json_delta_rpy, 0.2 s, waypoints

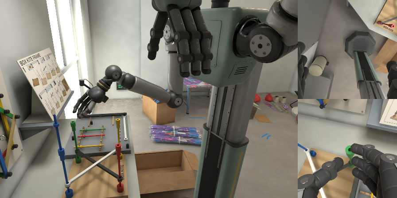R 558 -246 280, 70 1 -72, 1 -100 0, 12, tips 0 -15 145, 23 14 147, 0 14 147, -23 14 147. L 441 259 603, 0 0 -100, 0 -100 0, 126, tips 0 76 145, 23 -74 147, 0 -74 147, -23 -74 147. Base. Camera 657 570 670, -44 -81 -38, -88 47 2

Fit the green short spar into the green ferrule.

{"right": {"position": {"x": -17.0, "y": -51.6, "z": -21.8}, "rotation": {"roll": -0.3, "pitch": 10.8, "yaw": -4.5}, "thumb": {"thumb_x": 0.0, "thumb_y": 0.1, "thumb_z": -0.5}, "index": {"index_x": 0.0, "index_y": 0.1, "index_z": 0.0}, "middle": {"middle_x": 0.0, "middle_y": 0.1, "middle_z": 0.0}, "ring": {"ring_x": 0.0, "ring_y": 0.1, "ring_z": 0.0}}, "left": {"position": {"x": -0.2, "y": 0.6, "z": 0.0}, "rotation": {"roll": 0.0, "pitch": -0.1, "yaw": 0.0}}, "base": {"forward": -0.1, "left": 0.1, "turn_left": 0.0}}
